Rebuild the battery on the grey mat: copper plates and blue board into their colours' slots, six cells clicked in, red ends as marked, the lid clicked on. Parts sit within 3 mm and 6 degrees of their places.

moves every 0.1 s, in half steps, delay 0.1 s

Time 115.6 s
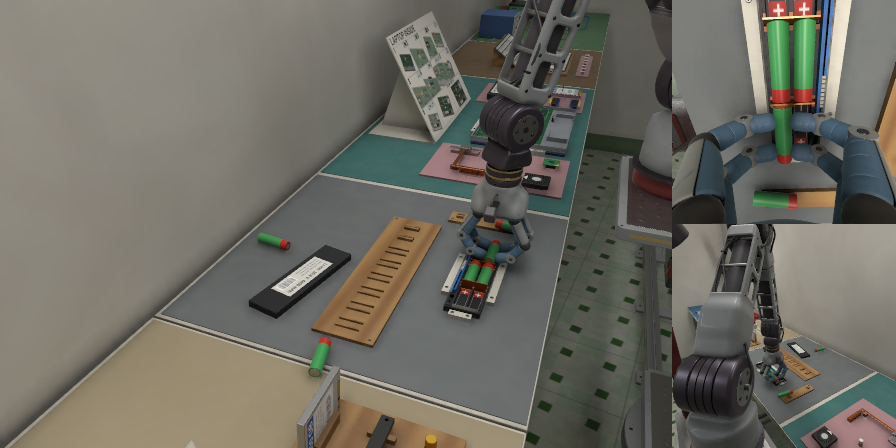C529 R563646471500600500410500543012t519485630i518514630m482514629r482485629e597495483

Rt500499500i500501500m500501500r500499500
Rt500499500i500501500m500501500r500499500
Rt500498500i500502500
Ri500502500m500502501r500498501
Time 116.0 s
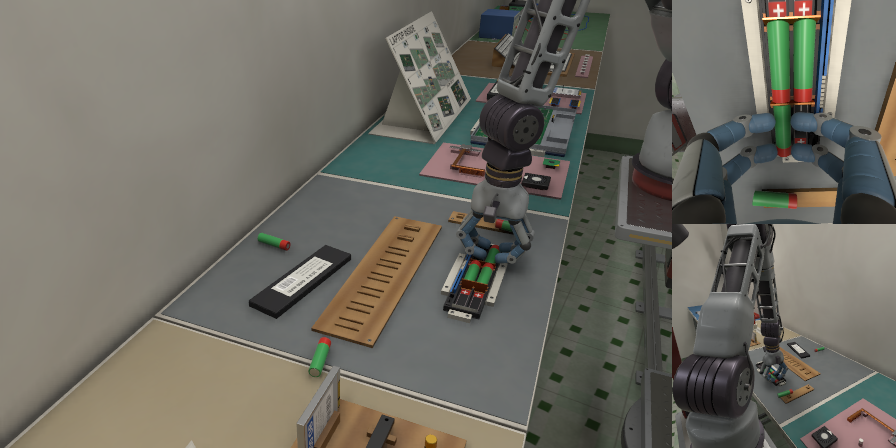C529 R563646471500600500410500543015t519484630i518515630m482515629r482484630e597495483

R500498500i500502500
R500494500
R500490500t500503500i500498500m500499500r500501500
Rt500506500i500495500m500495500r500505500
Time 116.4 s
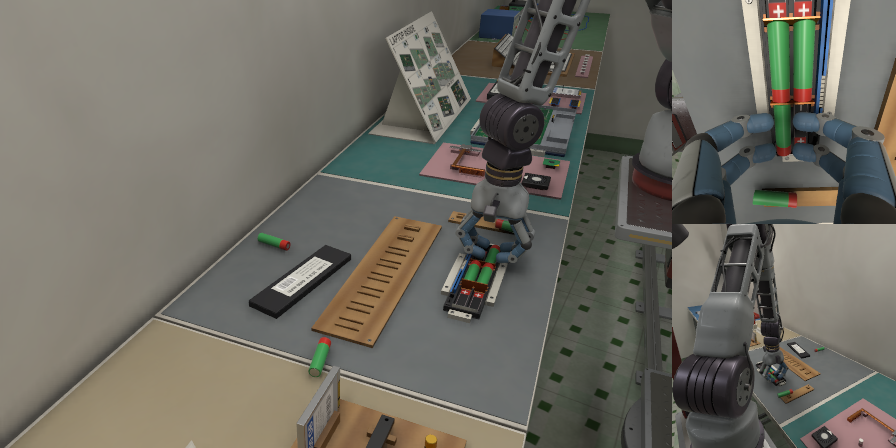C529 R563645471500600500410500543019t519483630i518517631m482517630r482483630e597495483

R500496500
Rt500504500i500495500m500495500r500505500
Rt500503500i500495500m500495500r500505500
Rt500503500i500495500m500495500r500505500
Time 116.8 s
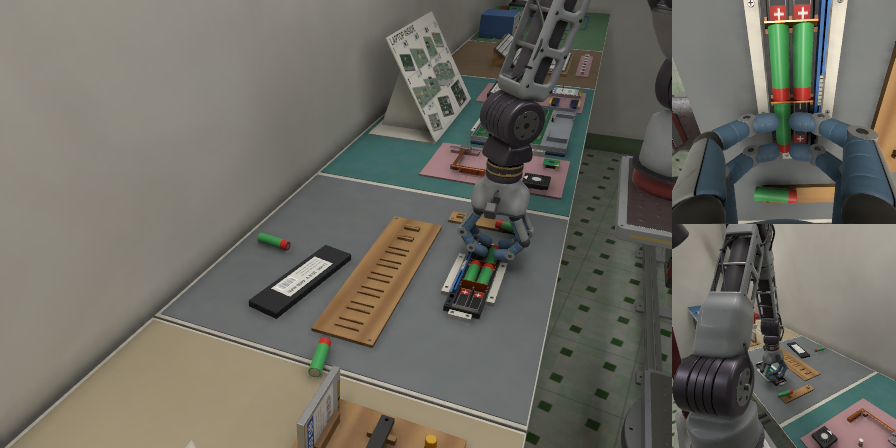C529 R563644471500600500410500543008t519488630i518512631m482512630r482487630e598494483

Rt500503500i500495500m500495500r500505500
R500502500t500504500i500495500m500495500r500505500
Rt500504500i500496500m500496500r500504500
R500506500t500502500i500499500m500499500r500501500
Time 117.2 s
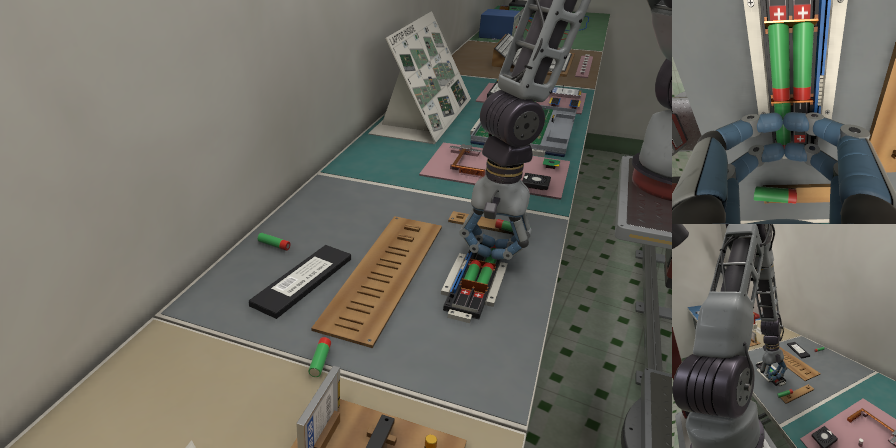C529 R563644471500600500410500543000t519492631i518507631m482507631r482493631e598494483

R500510500t500502499i500496498m500496498r500504498
R500516500t500502498i500495497r500505497
R500522500t500505497i500490495m500491495r500510495
R502528500t500512492i500480486m500480486r500520486
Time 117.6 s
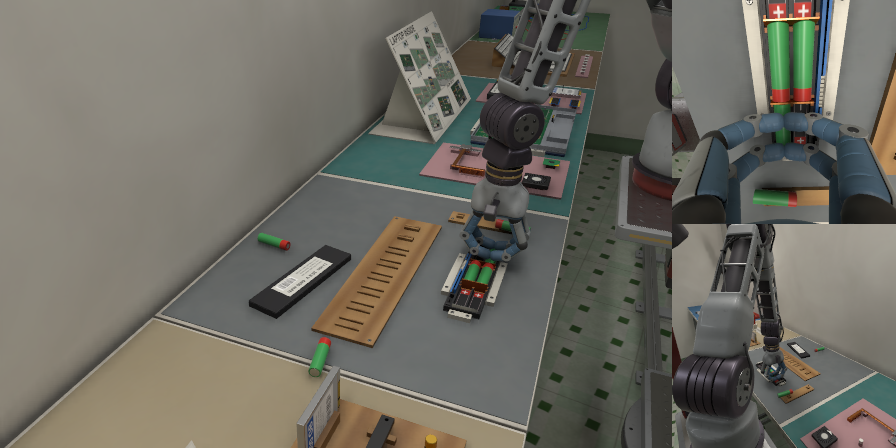C529 R563646471500600500410500543000t519494630i518506630m482506630r482494630e597495483

R502532500t500518487i500472477m500472477r500528478
R502532500t500518487i500471477m500472477r500528478
Rm500472478
hold
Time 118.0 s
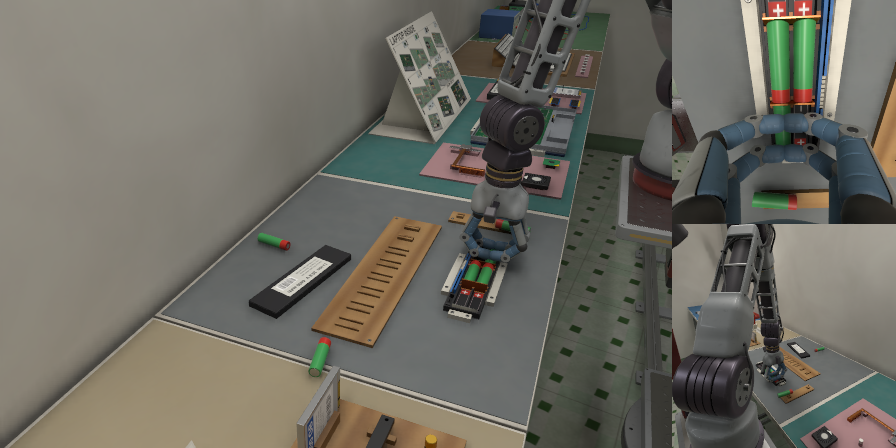C529 R563646471500600500410500543000t519495627i518505628m482505628r482494627e596496483

hold
hold
hold
hold
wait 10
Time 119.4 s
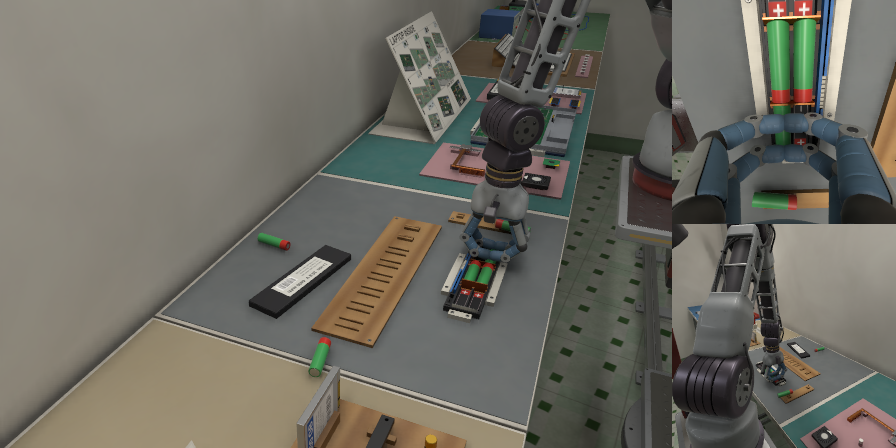C529 R563646471500600500410500543000t519495627i518505628m482505628r482494627e596496483

hold
hold
hold
hold
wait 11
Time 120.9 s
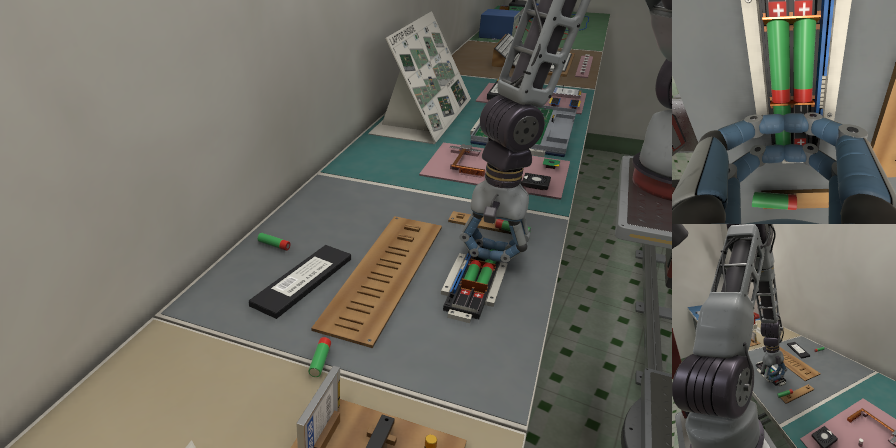C529 R563646471500600500410500543000t519495627i518505628m482505628r482494627e596496483

hold
hold
hold
hold
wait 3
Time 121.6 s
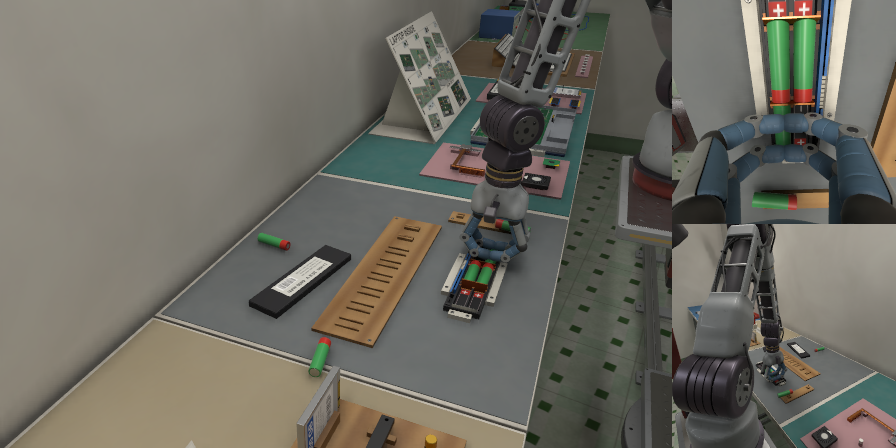C529 R563646471500600500410500543000t519495627i518505628m482505628r482494627e596496483

hold
R502516500
R502498500t500517489i500472479m500473479r500528480
R504474504500494500500t500509494i500481487m500482487r500518488
R507454509500484500500t500493499i500503497m500502497r500497497
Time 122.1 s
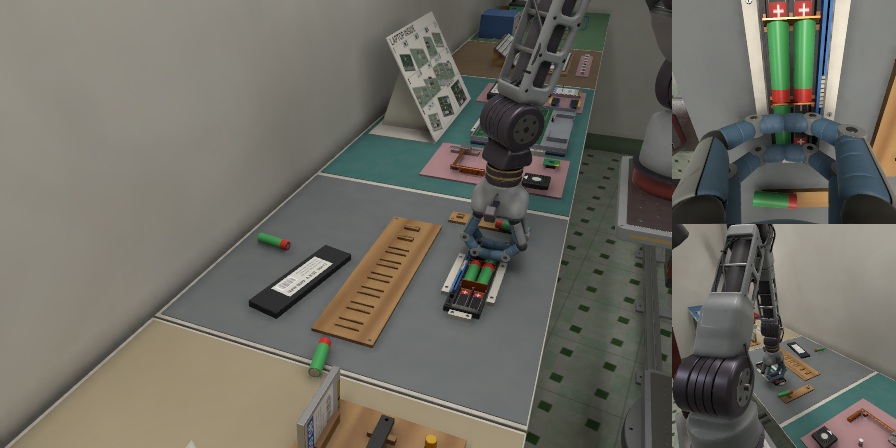C529 R563646471500600500410500543000t519495628i518505629m482505629r482495629e597495483

R514458525500460500500t500482502i500518501m500518501r500482501
R524480542500434500500t500481503i500521502m500520502r500480502
R532494555500414500500i500517503
R536498561500402500500
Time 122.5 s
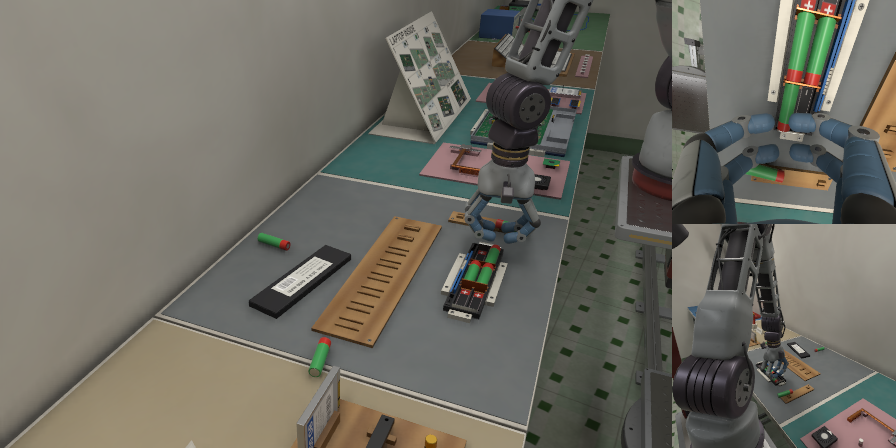C529 R567638476500600500401500516021t519480630i518517630m482517630r482483629e604489488

R538500563500398500500t500499500
R538500563500398500500m500501500
R536502557500406500500
R531500547502422500500
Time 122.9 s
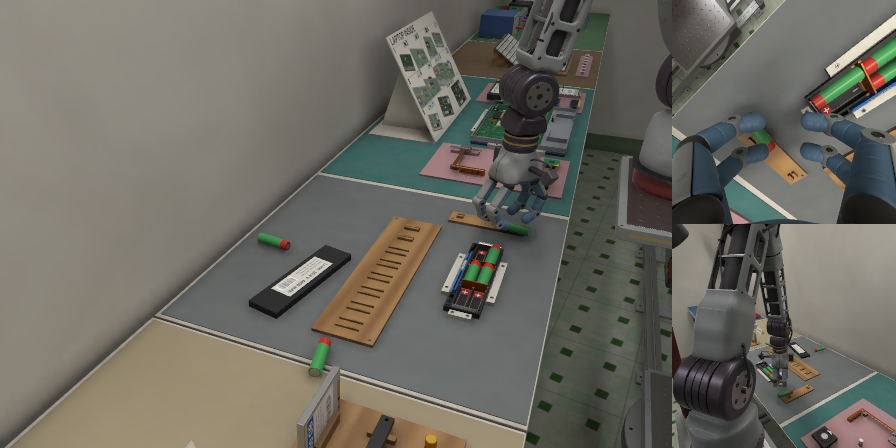C529 R575638490499600499416499446034t519475631i518525631m482525631r482475630e607486496

R519500530502448500500
R508500515500474498500
R503502506500490498500
hold
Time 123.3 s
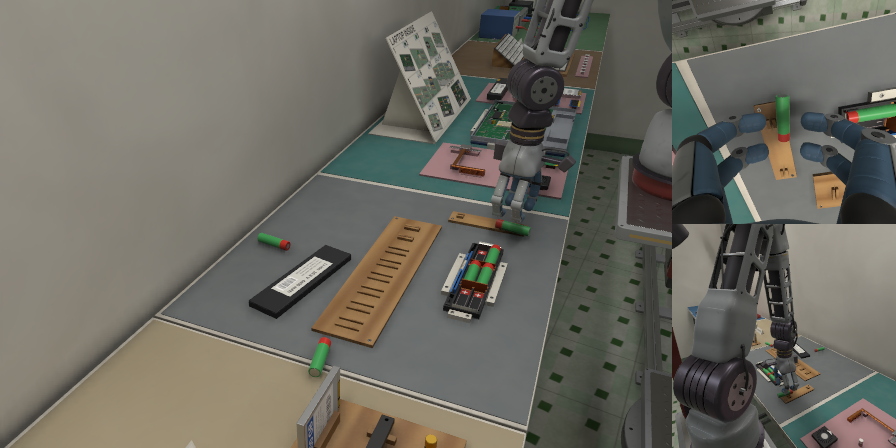C529 R579638497500600499445499417034t519475631i518525631m482525631r482475630e608485500

hold
hold
hold
R500506498t500504500i500497500m500496500r500503500
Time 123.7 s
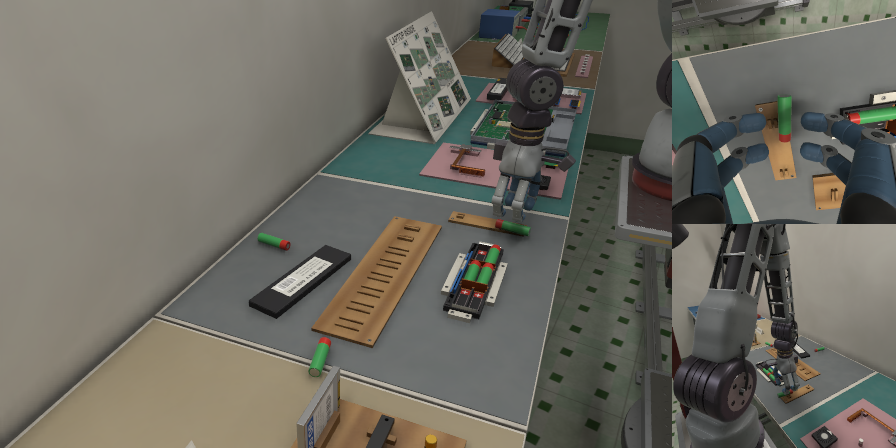C529 R579638497500600500446500416034t519475631i518525631m482525631r482475630e608485500

R502514496502502502500t500506500i500495500m500495500r500505500
R502526496t500505500m500495500
R500534498t500500499i500498499m500498499r500502499
R498534500t500502498i500495497m500494497r500505497
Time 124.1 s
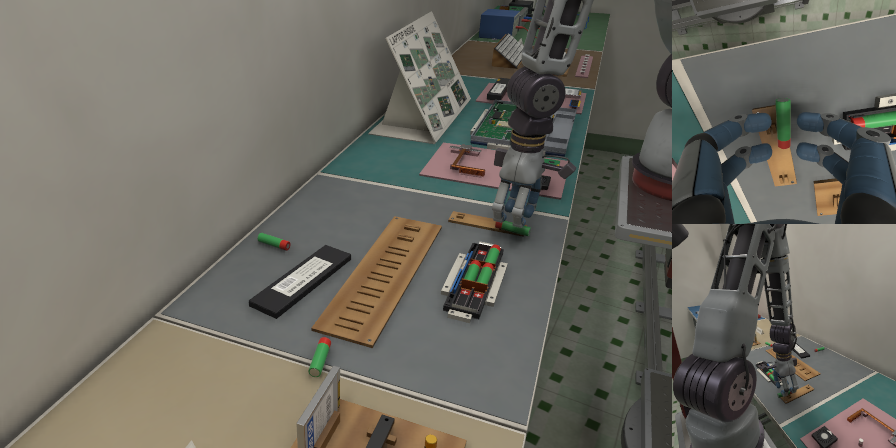C529 R579642496500600501445500417024t519480631i518521630m482520631r482479630e605487499

R500526500t499500500i500499500m500499500r500501500
R500514500t499500500i500497500m500497500r500503500
R500506500t500503499i500493498m500493498r500507498
Rt501500501i500501501m500501501r500499501
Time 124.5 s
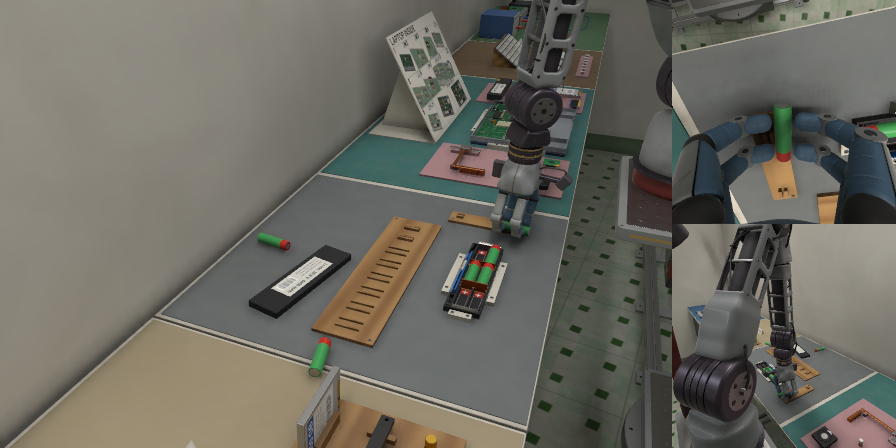C529 R579647496500600501445500417021t518480630i518518630m482517630r482482629e599491498

hold
Rt500500501i500501502m500502502r500497502
Rt500505500i500496501m500501501
hold
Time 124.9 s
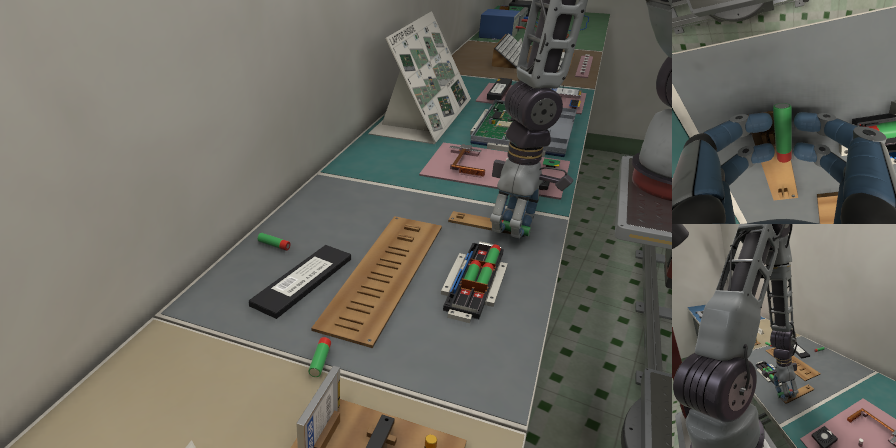C529 R579647496499600500445500417020t519481631i518517630m482518631r482481630e599491498

Rt500505500i500495500
Rt500499500i500499500m500499500
Rt500502498i500495497m500494497r500505498
Rt500505496i500490494m500490495r500510496
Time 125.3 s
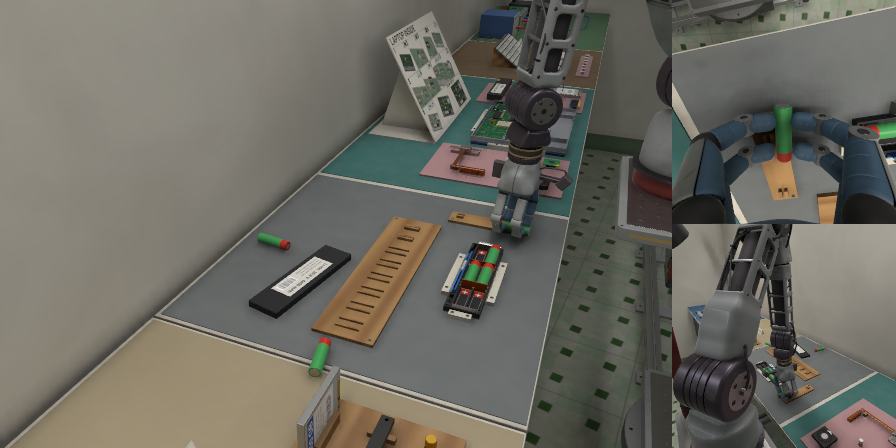C529 R579647496500600500445500417014t519485631i518514631m482517631r482482630e599491498

Rt500508496i500488493m500488494r500512494
Rm500491496
Rt500507496
Rr500509495
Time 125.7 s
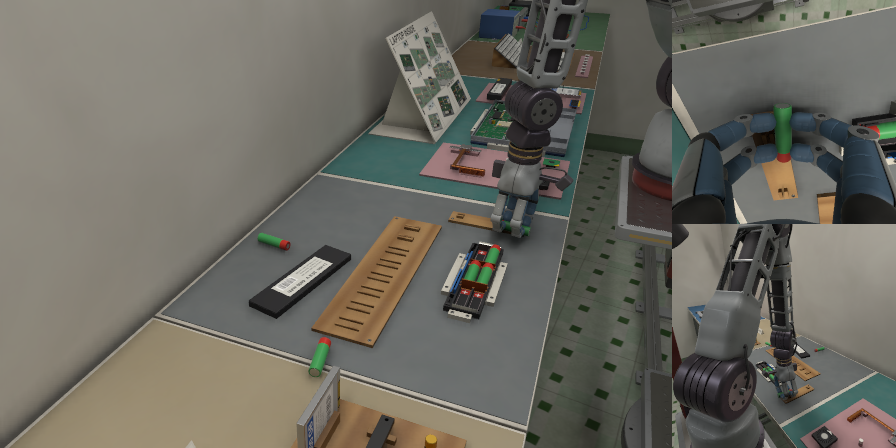C529 R579647496499600500445500417012t519485630i518514630m482514629r482485629e599491498

hold
hold
R500486500
R500472498500502500500
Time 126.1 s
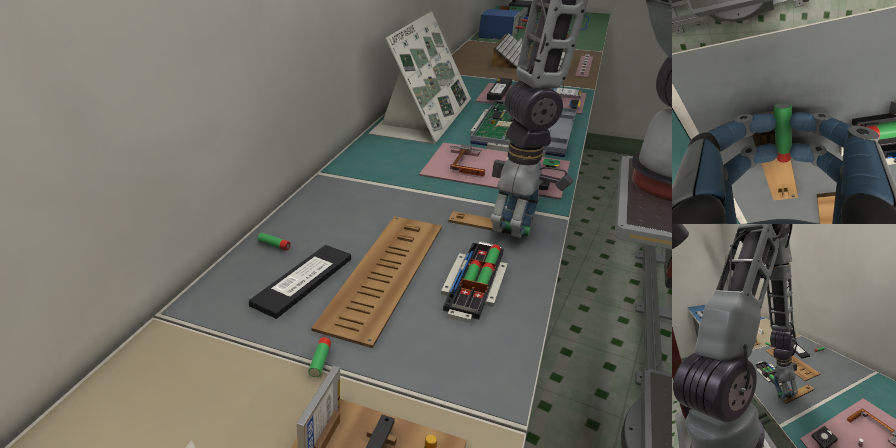C529 R579647496500600501445500417012t519485630i518514630m482514629r482485629e599491498

R495464492500512500500
R485464485500528498500
R471476469500556500500
R457492454500580500500
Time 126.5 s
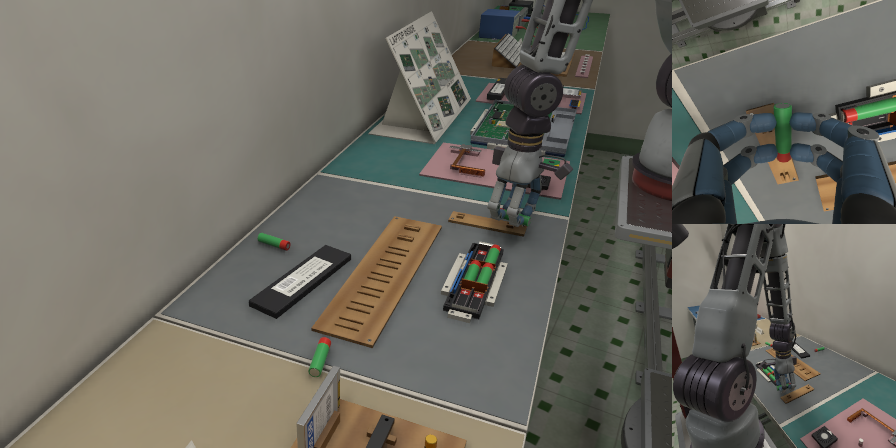C529 R577639494500600500433500426012t519485630i518514630m482514629r482485629e606487498

R451500447500594500500
R448500445500602500500
R448500443500602500500
R450500445500598500500
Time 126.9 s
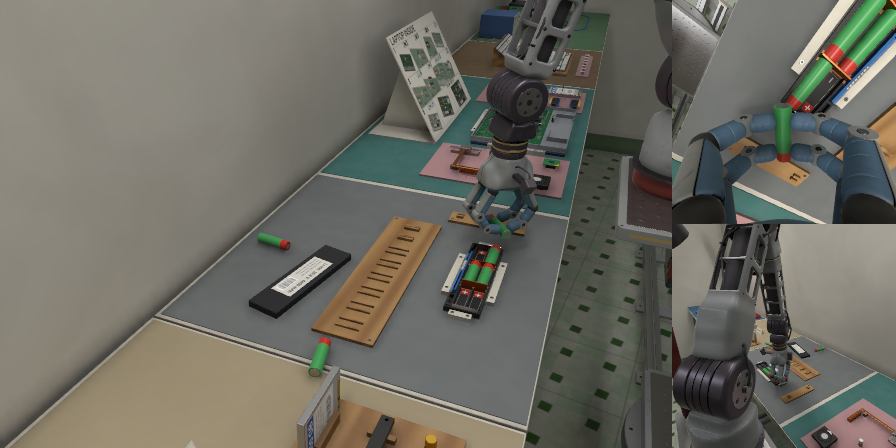C529 R567639482500600501401500487012t519485630i518514630m482514629r482485629e604489492

R459502454500582502500
R471504467500560502500
R484510481498534500500
R493512495
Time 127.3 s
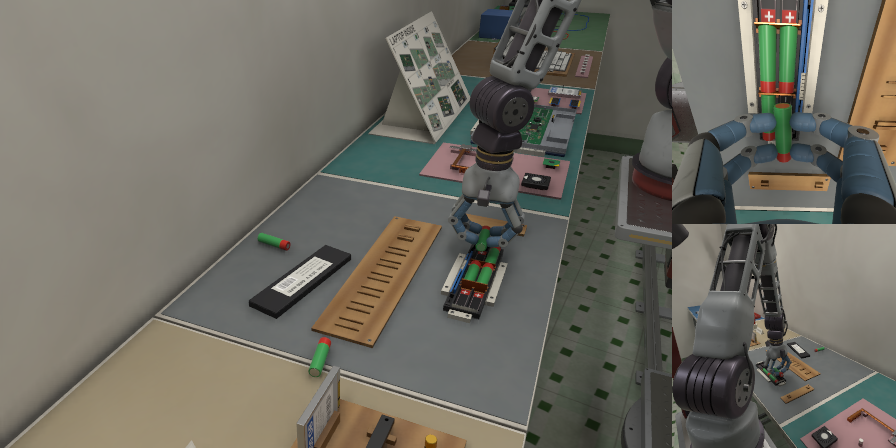C529 R559640473500600501408500539012t519485630i518514630m482514629r482485629e600492486

R498512500
R500506500
R500502500
hold
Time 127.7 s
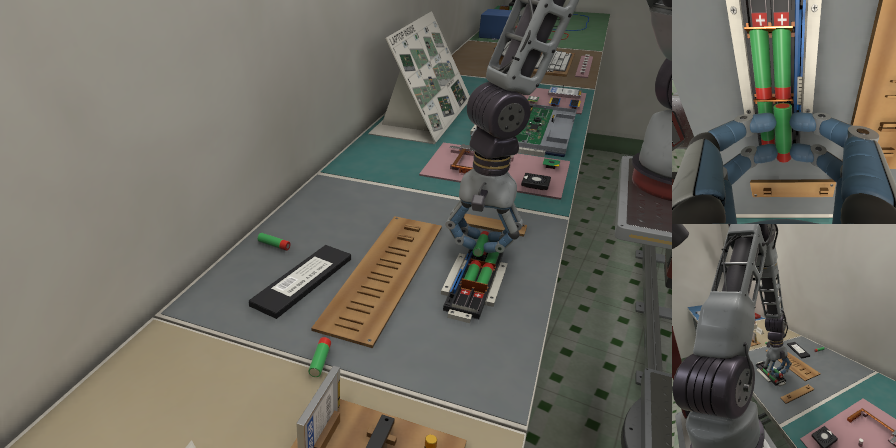C529 R558642473501600500409501541012t519485630i518514630m482514629r482485629e598494486

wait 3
R500500500500502502500
R500502502
R500510502
R500516500
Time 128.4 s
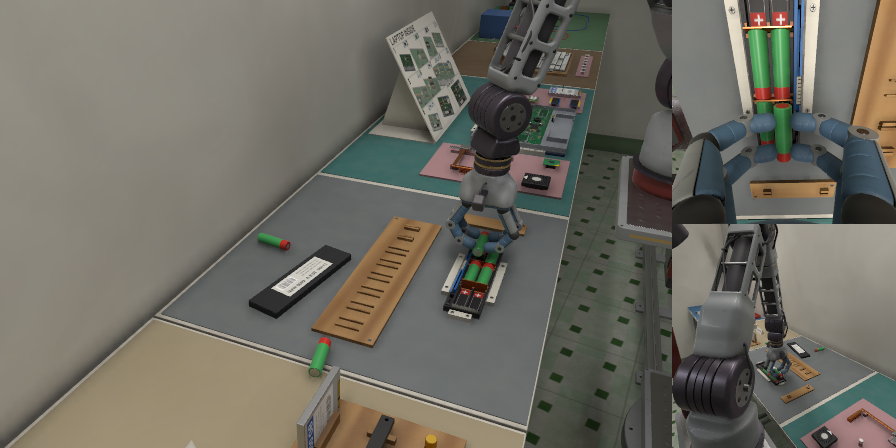C529 R558642473500600500409500542012t519485630i518514630m482514629r482485629e598494486

R500516500
R502512500
R500508500
hold
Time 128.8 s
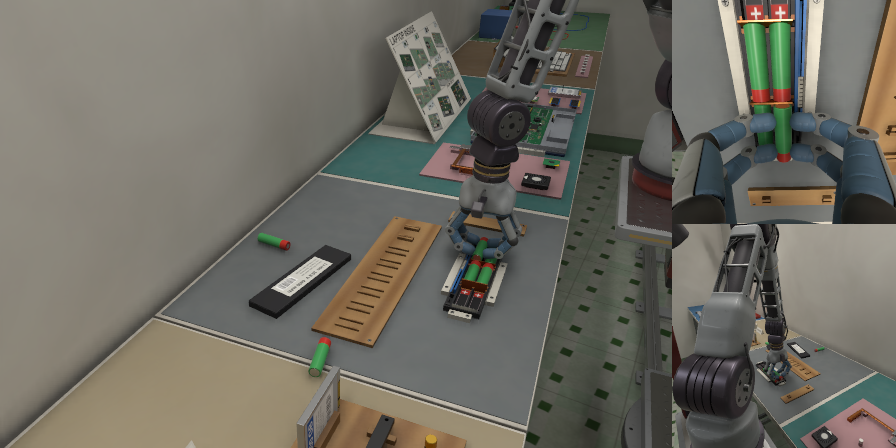C529 R558645473500600500409500542012t519485630i518514630m482514629r482485629e596496485

R500500500
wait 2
Rt500505497i500491495m500493496r500507496
Rt500502499i500497499m500497499r500502499
Rt500499500i500501500m500501500r500499500
hold
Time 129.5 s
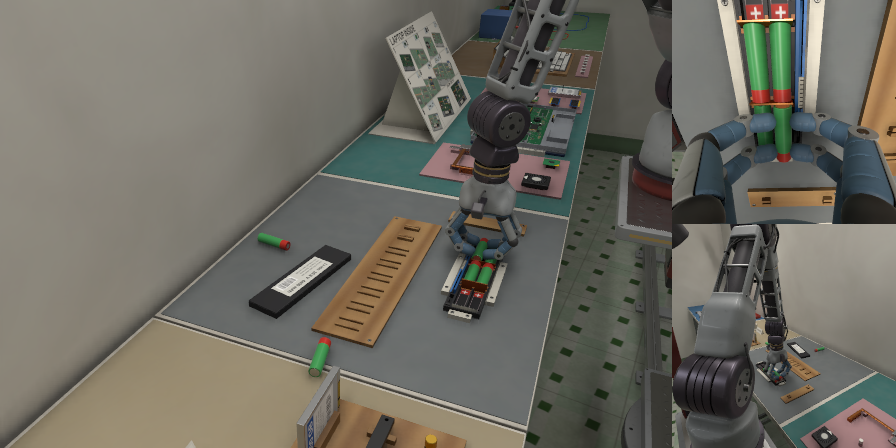C529 R558645473500600500409500542013t519485630i518514631m482514629r482485629e595496485

Rt500499500i500501500r500499500
Rt500498500i500503500m500503500r500498500
Ri500503500m500503501r500498501
Rr500499501
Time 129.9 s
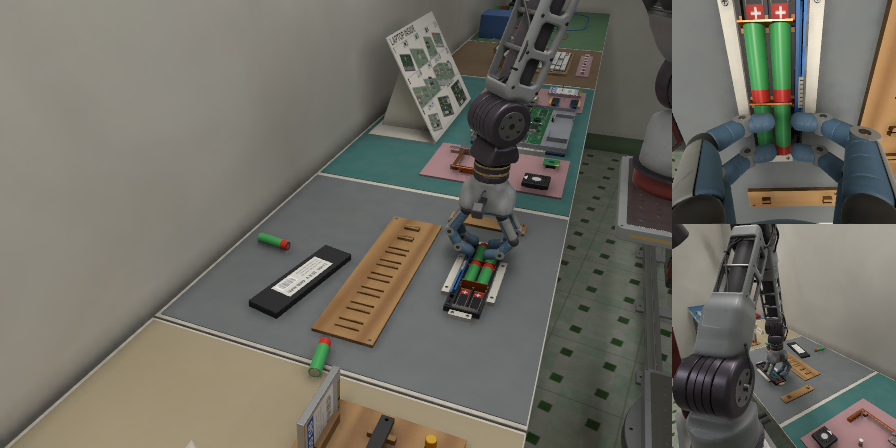C529 R558645473500600500409500542016t519483630i518516631m482516629r482483629e595496485

hold
Ri500501500
R500498500
hold
R500496500t500502500i500498500m500499500r500501500
R500496500t500505500i500495500m500496500r500505500
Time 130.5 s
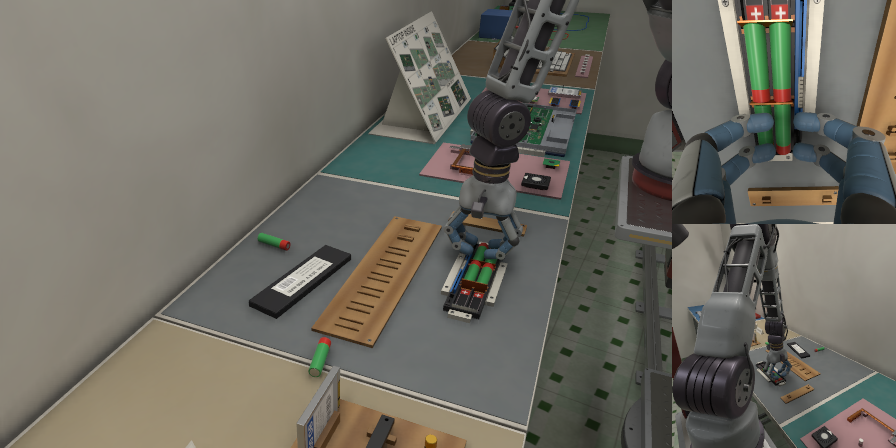C529 R558645473500600500409500542019t519483630i518518631m482517630r482483630e596496485

R500496500
Rt500504500i500495500m500496500r500505500
Rt500503500i500495500m500496500r500505500
Rt500503500i500495500m500496500r500505500
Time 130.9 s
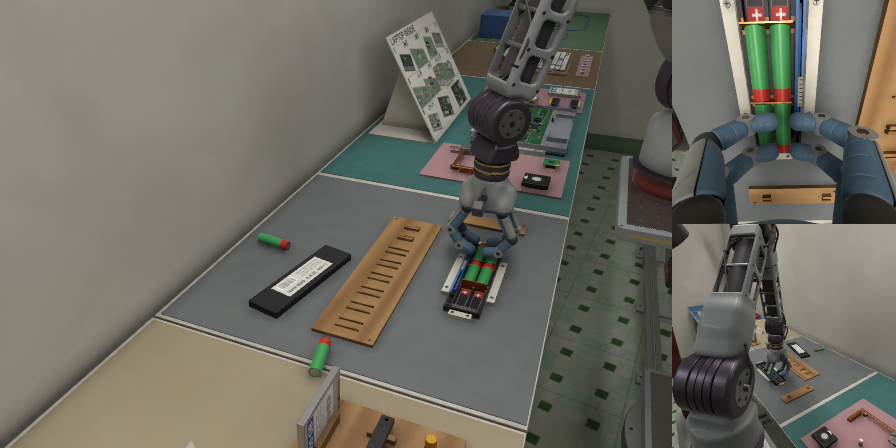C529 R558644473500600500409500542010t519487630i518513631m482513630r482487630e596495485

Rt500503500i500495500m500496500r500505500
R500502500t500503500i500495500m500496500r500505500
Rt500504500i500495500m500496500r500505500
R500506500t500504500m500496500r500503500
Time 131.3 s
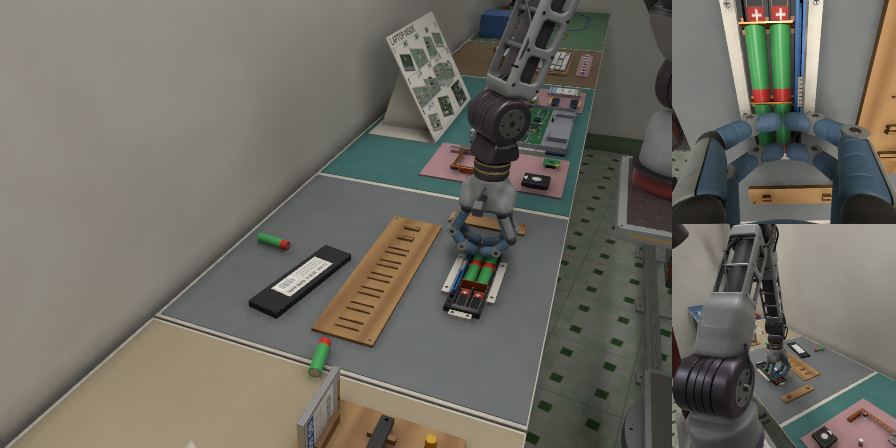C529 R558645473500600500409500542000t519491630i518507631m482509630r482493630e596496485

R500510500t500502500i500499499m500498500r500501500
R500516500t500502498i500495497m500496498r500504498
R502522500t500509494i500484490m500486490r500515490
R502528500t500515489i500475481m500476481r500524481
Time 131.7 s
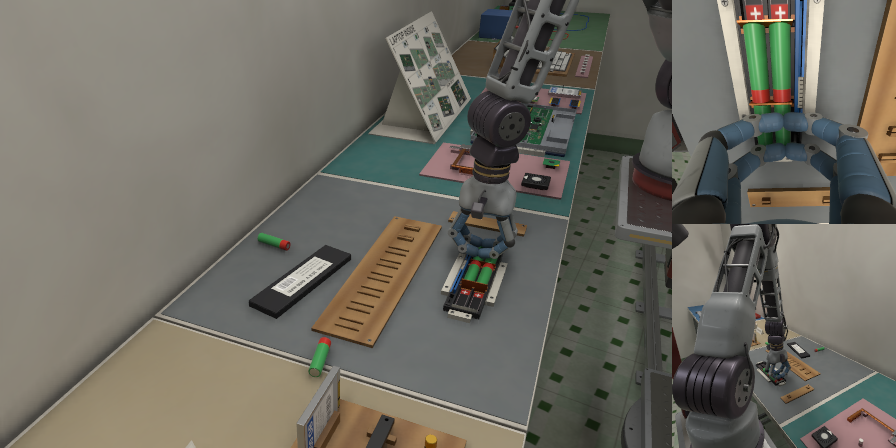C529 R558646473499600500409500542000t519493630i518506630m482508630r482494630e595496485

R502534500t500519486i500471475m500472476r500528476
Ri500471477m500472478r500528478
R500532500502500498500t500517488m500473479
hold
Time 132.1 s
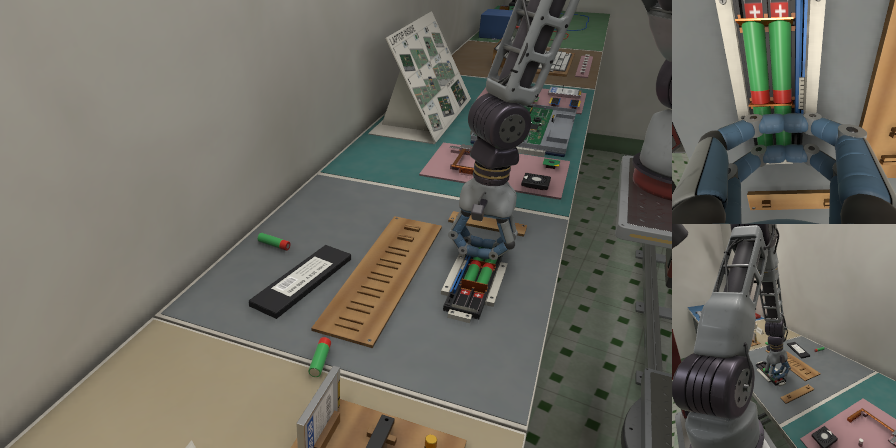C529 R558646473499600500409499542000t519495627i518505627m482506627r482495627e595497485

hold
R500516500t500517489i500472479m500473480r500527480
R496500500t500509494i500482488m500482488r500518488
R478486502500490500500t500493503i500503499m500502499r500497499
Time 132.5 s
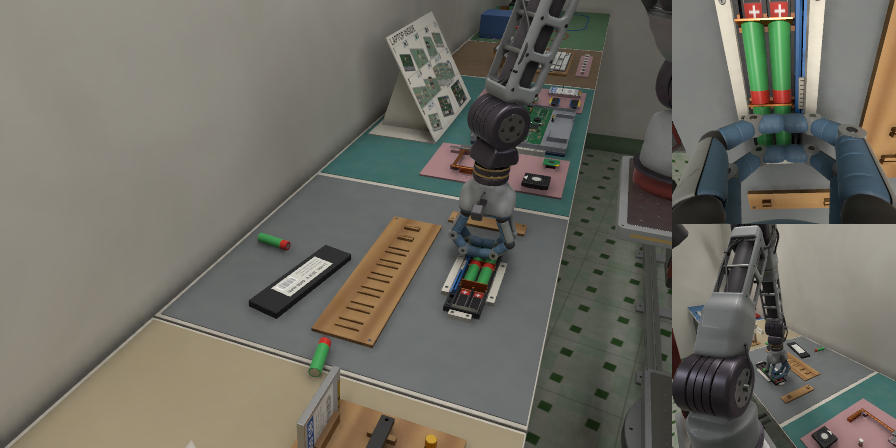C529 R558646473500600500410500543000t519495627i518505628m482506628r482495628e595497485

R454474506500478500500t500482504i500519502m500517502r500481502
R421478512500464500500t500481504i500521502m500519502r500480502
R393492516500454500500t499487502
R379500518500448500500
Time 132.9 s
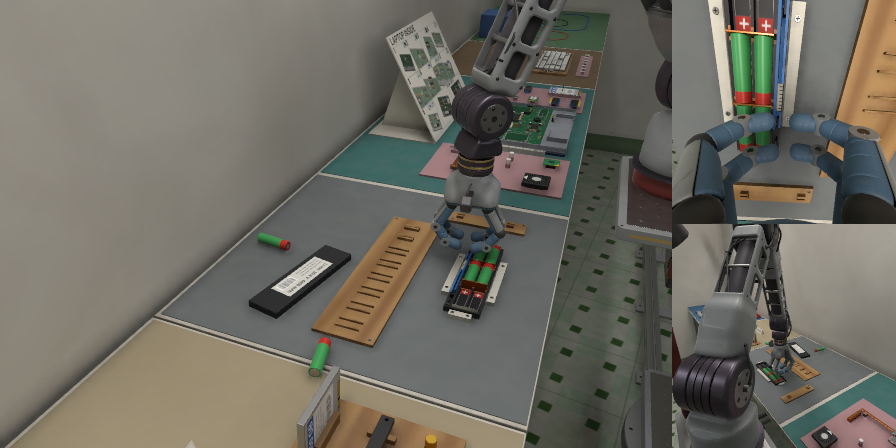C529 R549642475500600500404500528022t519480631i518517630m482518630r482483630e594497487

R377500518500444500500
R375500518500444500500t500500499
R375500518500444500500
R377500518500446502500
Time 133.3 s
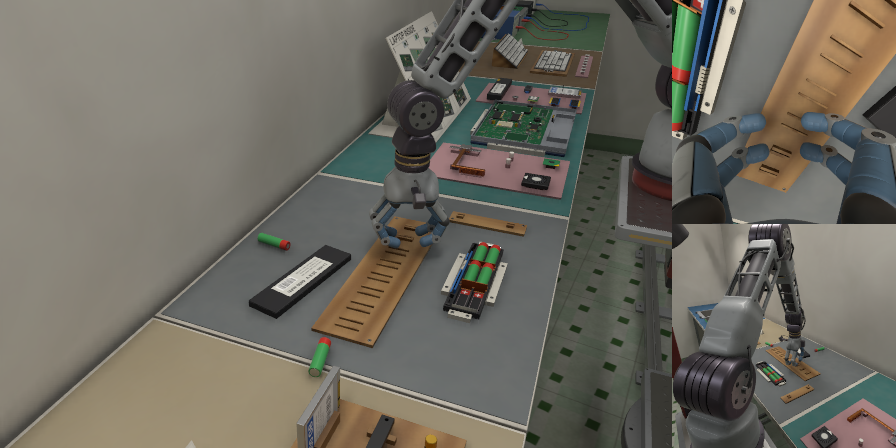C529 R523642479501600500401501489034t518475631i518525631m482525631r482476630e582507490

R377500518500446502500
R375500518500444502500
R375502518500444500500
R381500518500448502500
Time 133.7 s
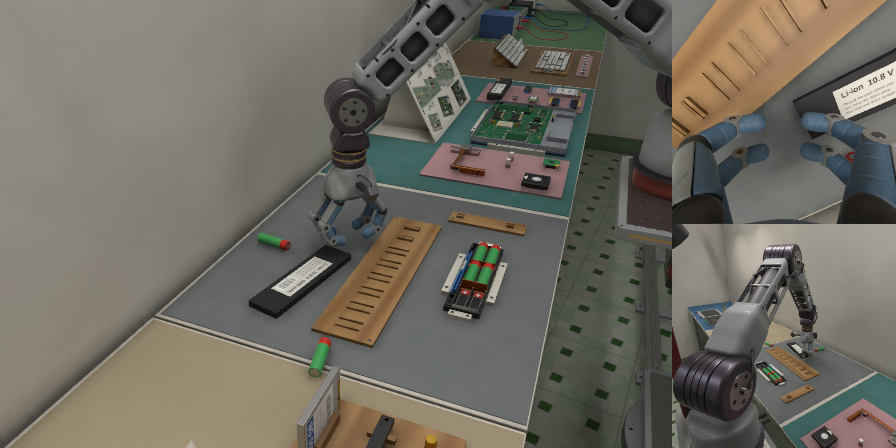C529 R496642483501600500414501450034t518475631i518525631m482525631r482475630e570522493

R387500515500452502500
R399498512500456502500
R413502513500462502500
R439498510500474502500
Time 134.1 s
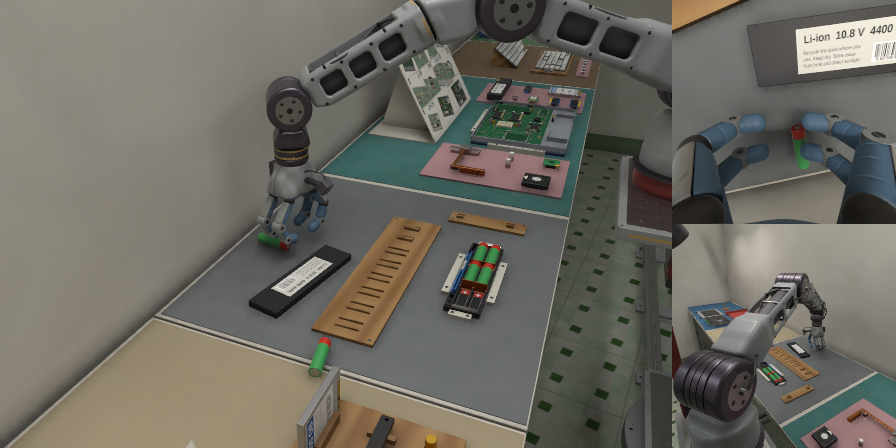C529 R473642486501600500437501422034t518475631i518525631m482525631r482475630e559545495

R466500505500486502500
hold
R496498498
hold
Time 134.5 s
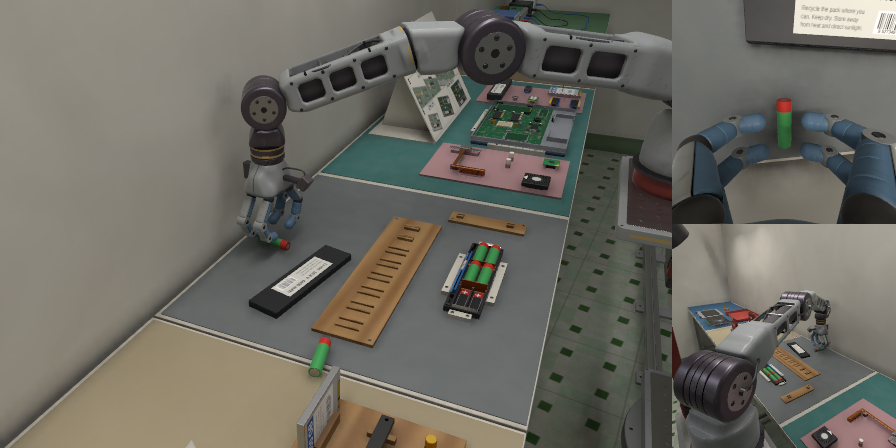C529 R464642488500600501448501415034t518475631i518525631m482525631r482475630e556559496

hold
hold
hold
R500506500t500504500i500496500m500497500r500503500
R500514500498500500500t500505500i500495500m500495500r500505500
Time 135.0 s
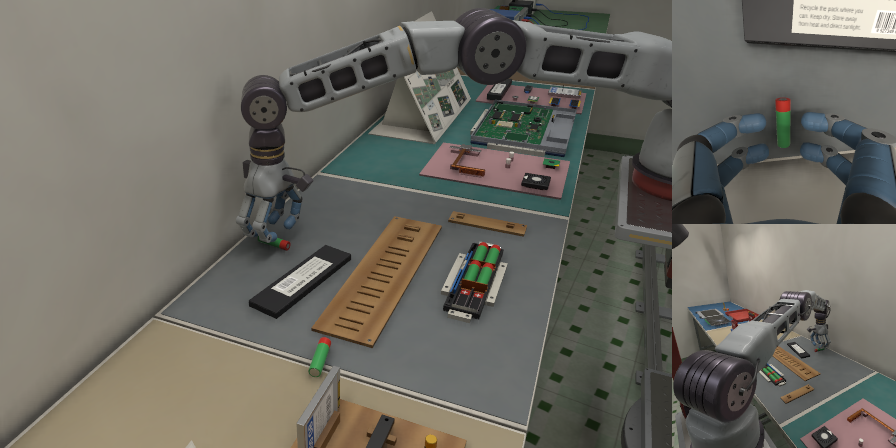C529 R464642487500600501448501415034t518475631i518525631m482525631r482475630e556559496

R500526502i500495500m500495500
R500530502t500500499i500498499m500498499r500502499
R500524500t500503498i500494497m500494497r500505498
R498512498t500501500i500499500m500499500r500501500
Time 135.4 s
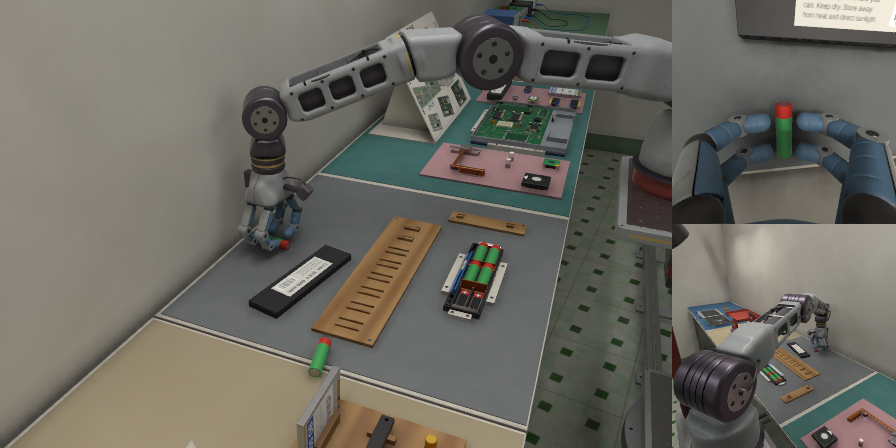C529 R464648488500600500448500415025t518479630i518520630m482520630r482480630e555561496

Rt501500500i500497500m500498500r500502500
R500504500t500503499i500494498m500494498r500506498
Rt500500501i500501501m500501501r500499501
Rt500502501i500499501m500499501r500501501
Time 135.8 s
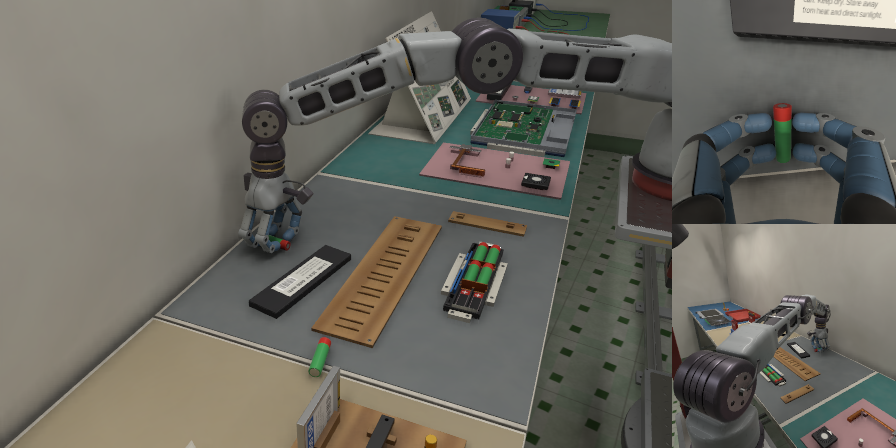C529 R464649487500600500448500415017t519482629i518515629m482516629r482484629e555563496

Rt500504501i500497502m500497502r500503502
Rm500496501r500504501
Rt500505500i500495500m500496500r500504500
R500500500t500501500i500498499m500498499r500502499
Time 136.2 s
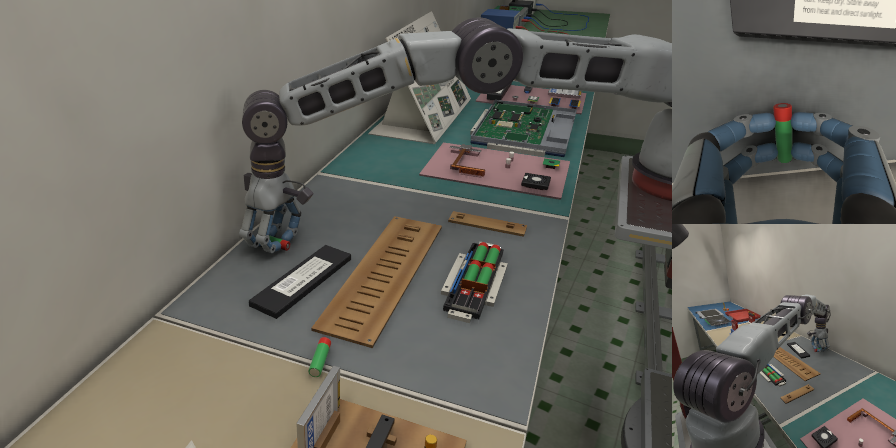C529 R464649487500600500448500415014t519485631i518514631m482515631r482485631e555563496

Rt500503497i500493496m500493496r500507496
Rt500506495i500488492m500489493r500511493
Rt500507495i500488493m500488493r500512493
hold
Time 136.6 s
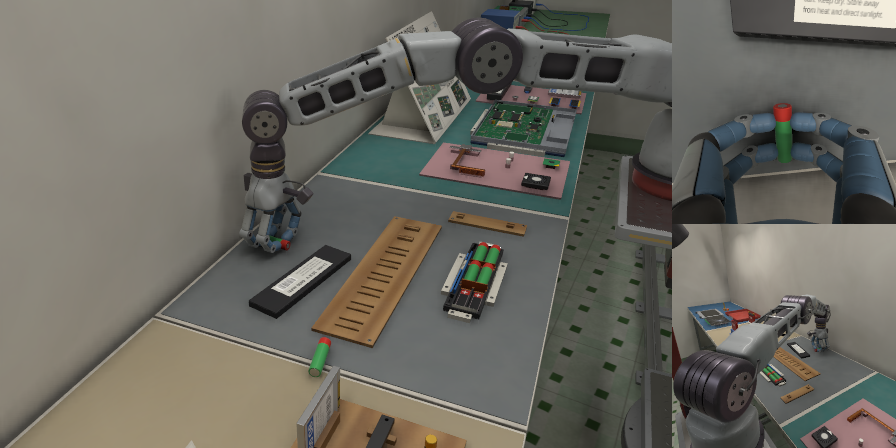C529 R464649488500600500448500415012t519485630i518514630m482514630r482486630e555563496

Rt500507496
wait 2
R500486500
R502470500
R508456495500496500500
R519454488500490500500
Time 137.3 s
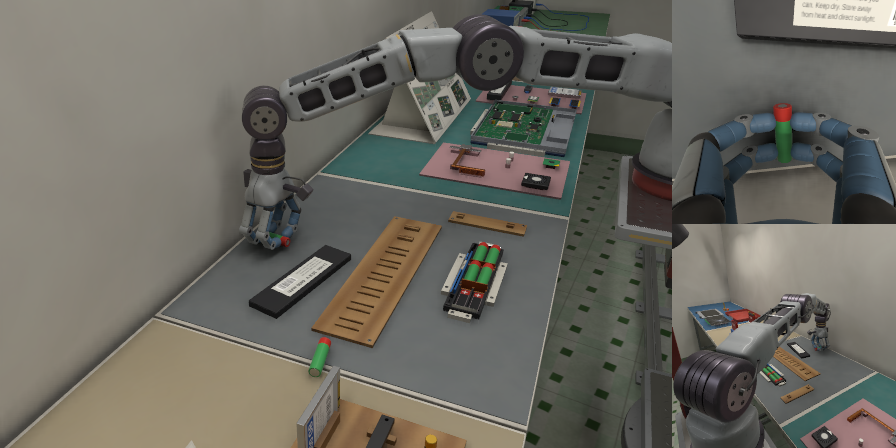C529 R464646488500600500448500415012t519485630i518514630m482514630r482486630e556560496

R544468474500474500500
R571486461500460500500
R594496451500448500500
R605498443500442500500
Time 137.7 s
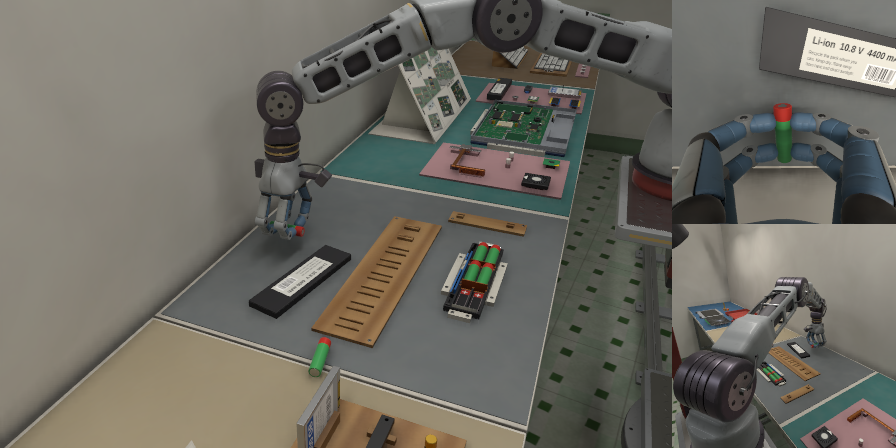C529 R473639482500600500464500407012t519485630i518514630m482514630r482486630e561542493

R611498439500438498500
R613500439500438498500
R613500441500438498500
R611500441500438498500
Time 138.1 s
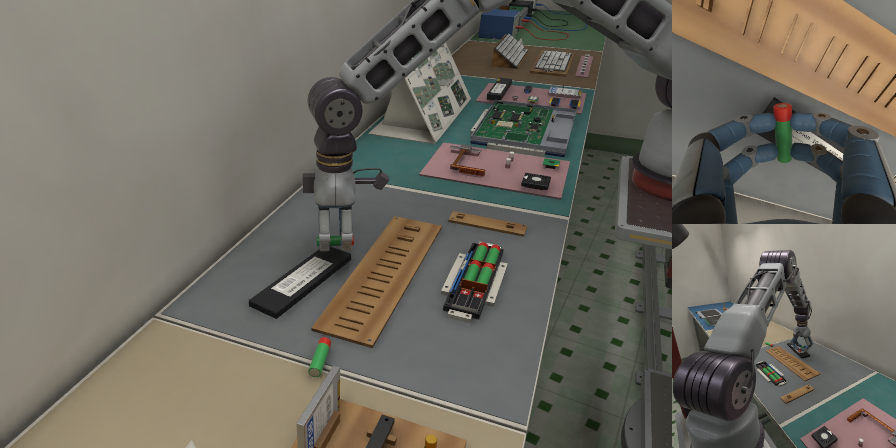C529 R496639469499600500508500400012t519485630i518514630m482514630r482486630e572522486

R609500441500438498500
R609500439500440498500
R611500439500440498500
R611500439500438498500
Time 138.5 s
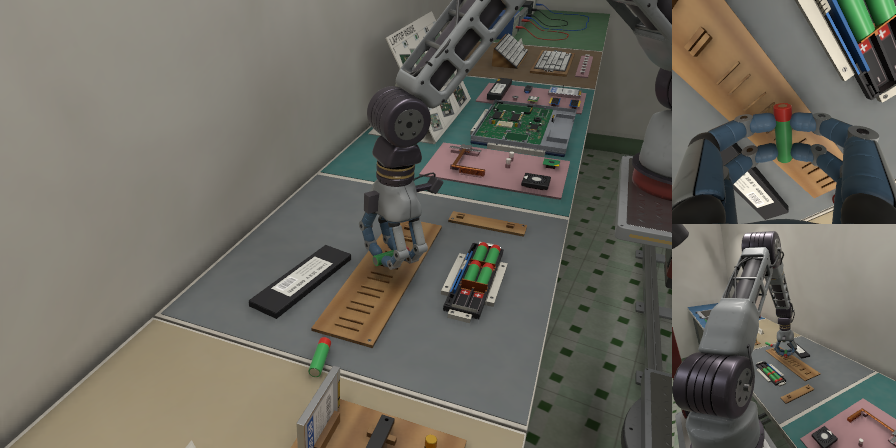C529 R519639457500600500551500414012t519485630i518514630m482514630r482486630e583510479

R607500441500440500500
R601500446500444500500
R578502458500456498500
R551506471500470498500
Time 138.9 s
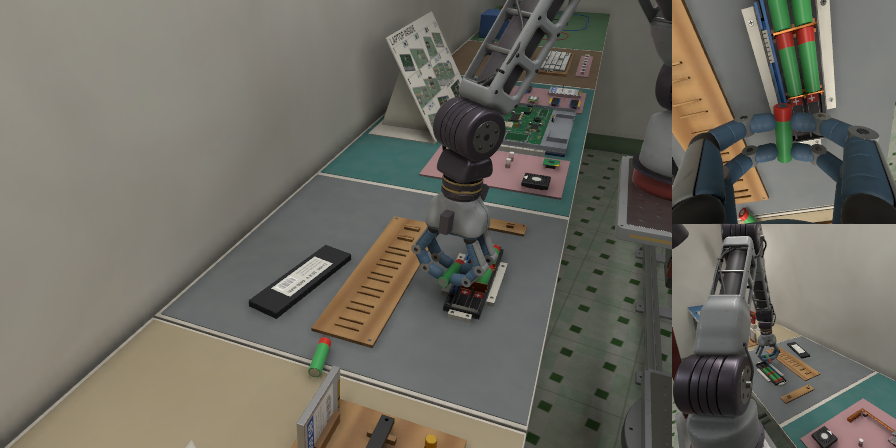C529 R542639444499600500583501445012t519485630i518514630m482514630r482486630e595502471

R525512486500484498500
R510512495
R500510500
R500506500
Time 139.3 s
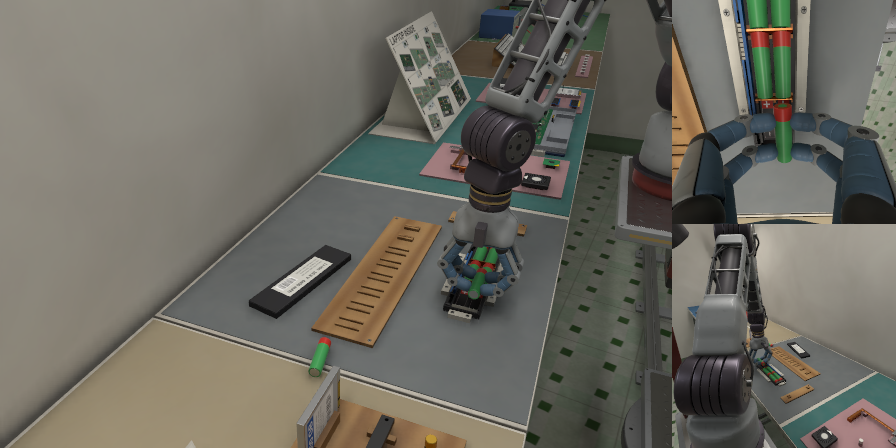C529 R549641440500600500591500458012t519485630i518514630m482514630r482486630e597501468

hold
hold
hold
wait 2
R498502496496502502500
